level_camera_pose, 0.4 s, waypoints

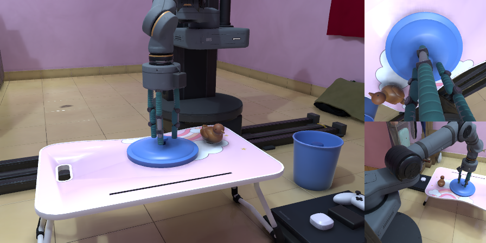R -53 319 866, 1 100 0, -92 1 -38, 52. Camera 641, 0 31 95, 100 0 0
R487580467501600500408501462052

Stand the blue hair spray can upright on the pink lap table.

R497565472500600500408500462052
